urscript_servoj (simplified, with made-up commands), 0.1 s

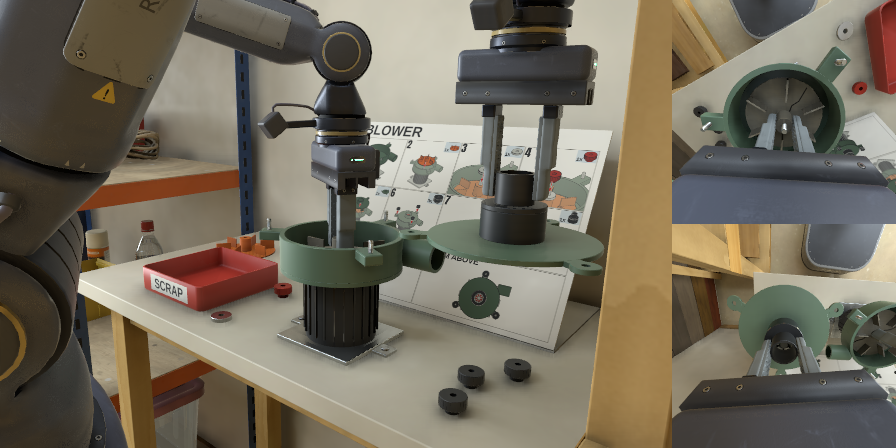R joints 26 18 26 81 -28 83 -9, 469 -339 227, 0 0 -100, -20 98 0, 35. L joints -40 53 0 69 -16 72 19, 471 -112 132, 0 0 -100, 47 88 0, 22. Torso joints 452. Base. Camera -8 -564 304, 70 68 -23, 69 -72 0
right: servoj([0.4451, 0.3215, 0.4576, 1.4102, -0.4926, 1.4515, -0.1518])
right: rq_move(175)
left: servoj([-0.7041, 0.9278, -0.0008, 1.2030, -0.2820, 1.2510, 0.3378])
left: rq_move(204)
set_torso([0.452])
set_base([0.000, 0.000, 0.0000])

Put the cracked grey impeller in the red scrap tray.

right: servoj([0.4446, 0.3202, 0.4582, 1.4084, -0.4921, 1.4543, -0.1521])
right: rq_move(197)
left: servoj([-0.7064, 0.9229, 0.0002, 1.1918, -0.2805, 1.2673, 0.3359])
left: rq_move(255)
